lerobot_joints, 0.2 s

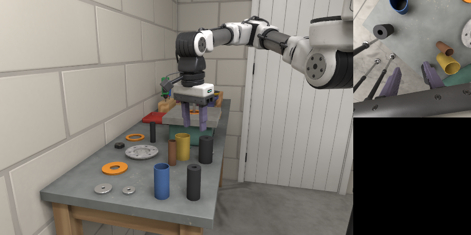R joints 43 106 -88 133 104 -87 7, 553 122 175, -1 -11 -99, 99 -13 0, 49. Torso joints 667. Base. Camera 205 700 377, 56 -78 -26, -81 -58 0
{"j1.pos": 42.8, "j2.pos": 106.0, "j3.pos": -88.1, "j4.pos": 132.9, "j5.pos": 103.9, "j6.pos": -86.9, "j7.pos": 6.8, "grip.pos": 45, "t1.pos": 667.0, "forward.pos": 0.0, "left.pos": 0.0, "turn_left.pos": 0.0}

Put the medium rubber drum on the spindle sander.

{"j1.pos": 36.3, "j2.pos": 104.2, "j3.pos": -89.3, "j4.pos": 135.2, "j5.pos": 101.3, "j6.pos": -83.5, "j7.pos": 15.6, "grip.pos": 45, "t1.pos": 667.0, "forward.pos": 0.1, "left.pos": 0.0, "turn_left.pos": 0.0}
